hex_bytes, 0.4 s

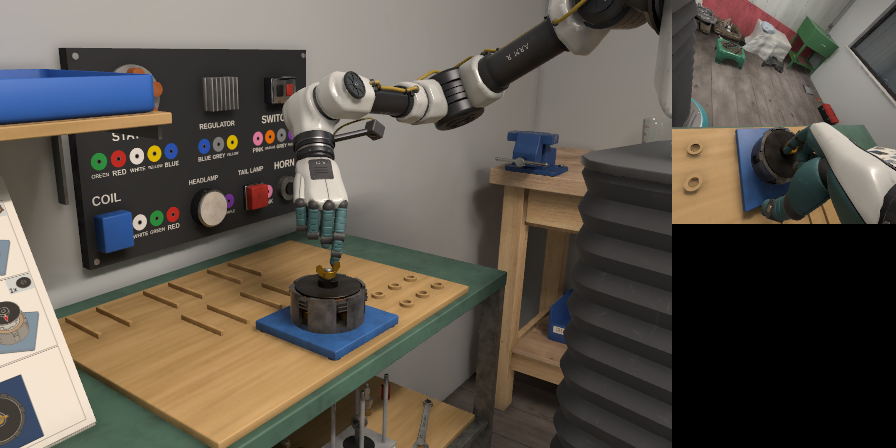R -6 291 879, 0 100 0, 18 0 -98, 48, tips 15 1 124, 14 85 126, 6 43 74, -10 40 66, -22 39 59. Base. Camera 405, 0 27 96, 100 -1 0

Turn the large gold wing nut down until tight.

7C08FA80080080080077880080080080F840804800800800800800800800800800800800800
